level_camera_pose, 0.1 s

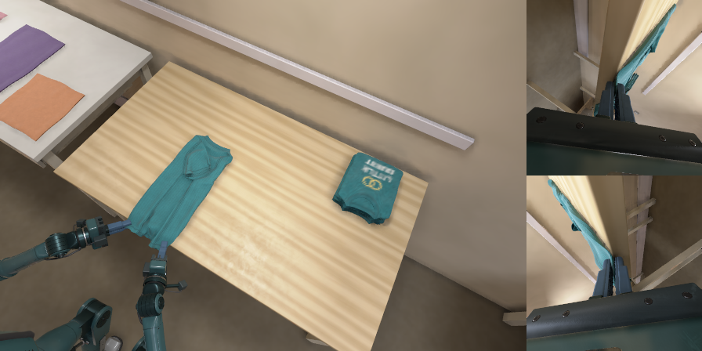R -311 1037 260, -5 37 93, -20 91 -37, 6. L -451 1033 335, 82 35 45, 19 -91 37, 4. Base. Camera 1844, 3 89 46, 100 -3 0
R422759315495537593480591463006 L387758334582535545519409537004 B500500500

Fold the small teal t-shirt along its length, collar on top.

R422758315495539592480590461004 L387756334582536545519409538000
